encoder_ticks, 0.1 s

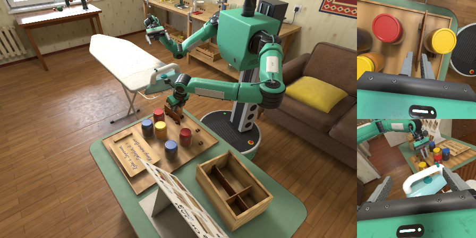R joints 40 29 -7 108 -75 87 -30, 557 -158 325, 4 96 -28, 99 -7 -10, 110. L joints 84 54 -90 99 -84 68 -32, 620 242 111, 10 -34 -94, -96 -27 -1, 18. Torso joints 583. Base. Camera 916 1043 803, -28 -69 -67, -93 38 -1
2507,2383,1964,3274,1194,3033,1711,110,3000,2659,1029,3172,1090,2819,1686,18,583,0,0,2048

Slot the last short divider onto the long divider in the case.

2507,2383,1964,3274,1194,3033,1711,110,2977,2653,1021,3180,1068,2794,1699,18,583,0,0,2048
